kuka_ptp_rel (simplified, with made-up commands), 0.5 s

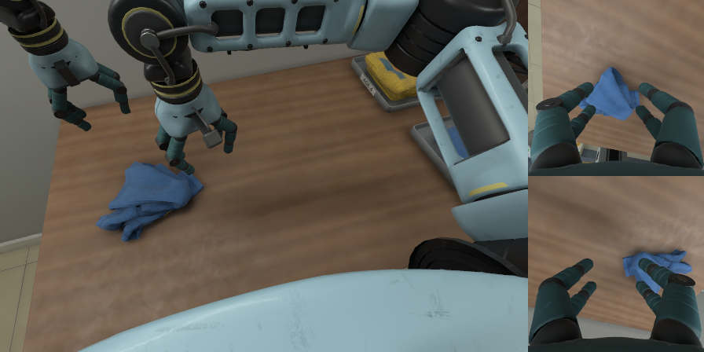R joints 101 14 -88 101 -79 93 156, 385 28 198, 0 -1 -100, -35 94 -1, 59, tips 19 -38 131, 19 38 131, -19 37 131, -19 -37 131. L joints 103 42 -95 86 -81 94 -26, 531 210 198, 1 0 -100, 34 -94 0, 59, tips 19 38 131, 19 -37 131, -19 -38 131, -19 38 131. Torso joints 677. Base. Head -14 60. Camera 119 -13 540, 48 -13 -87, -25 -97 0

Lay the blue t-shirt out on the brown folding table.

R: PTP_REL {A1 -0.06, A2 0.02, A3 -0.04, A4 -0.18, A5 -0.02, A6 -0.01, A7 -0.20}
R: GRIP(59.4)
L: PTP_REL {A1 -0.07, A2 -0.20, A3 -0.03, A4 -0.34, A5 -0.01, A6 -0.01, A7 -0.14}
L: GRIP(59.3)
SET_base({forward -33.1, left 80.3, turn_left 2.55})
